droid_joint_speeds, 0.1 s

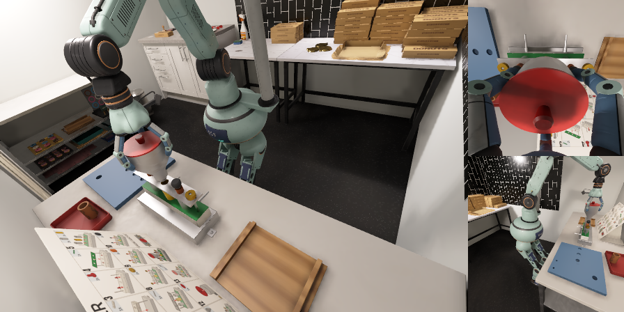R joints -22 16 93 -3 63 -40, 451 180 1066, 0 0 -100, 45 89 0, 96, tips 0 -56 146, 46 27 147, -51 29 147. Torso joints 270. Base. Camera 616 687 1397, -52 -56 -65, -62 77 -17

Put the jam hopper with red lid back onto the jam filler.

[0.00, 0.04, 0.05, 0.00, -0.08, 0.01, 0.43, 0.000, 0.000, 0.000, 0.000, 0.000, 0.000, 0.000, 0.000, 0.000, 0.000, 0.000, 0.000, 0.00]
